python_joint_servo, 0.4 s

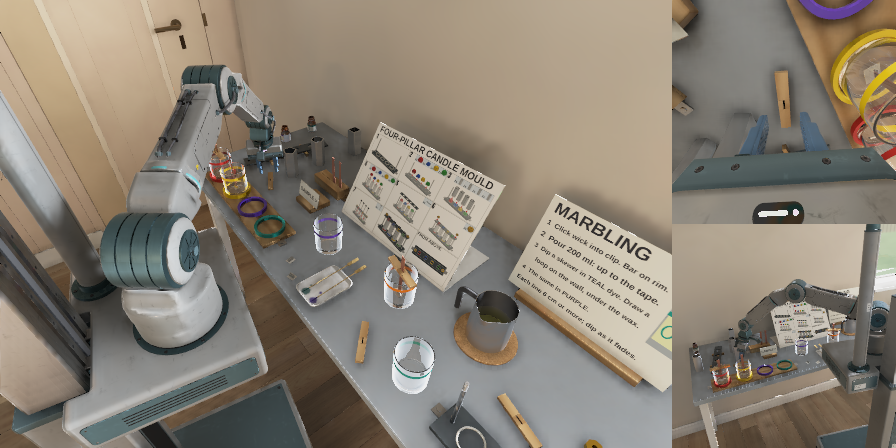R joints -61 69 -2 61 7 36 -17, 408 625 64, 8 23 -97, -95 30 -1, 41. Torso joints 604. Base. Camera 136 -510 784, 32 69 -65, 90 -44 -2
arm.servo_j([-1.063, 1.203, -0.029, 1.063, 0.115, 0.634, -0.299])
arm.gripper.move(0.041)
torso.move(0.604)
base.move(0.000, 0.000, 0.000)

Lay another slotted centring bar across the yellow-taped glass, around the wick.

arm.servo_j([-1.066, 1.268, -0.030, 1.018, 0.115, 0.613, -0.287])
